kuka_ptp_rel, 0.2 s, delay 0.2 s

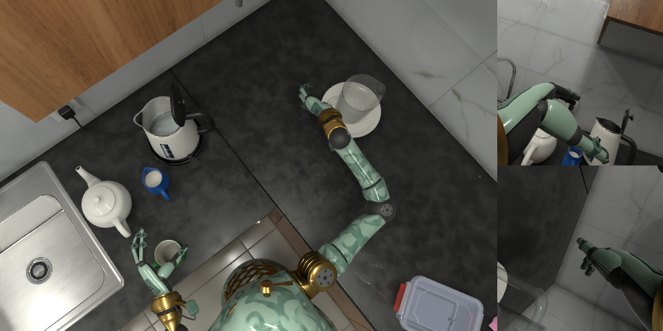R joints 118 91 76 91 -122 -44 -38, 448 -528 165, 38 -78 -49, 90 44 -1, 0, tips 54 80 67, 20 67 88, 4 70 94. L joints 170 51 67 143 65 60 -19, 346 54 345, 57 -75 -32, -82 -51 -26, 81, tips 13 10 103, 18 -89 104, 3 -89 105. Torso joints 614. Camera 203 -71 1191, 19 -14 -97, -61 -79 0

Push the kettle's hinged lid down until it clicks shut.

R: PTP_REL {A1 2.00, A2 -5.03, A3 1.29, A4 -2.44, A5 10.12, A6 -3.55, A7 -0.60}
L: PTP_REL {A1 0.01, A2 -0.08, A3 0.03, A4 -0.01, A5 0.03, A6 0.02, A7 0.05}
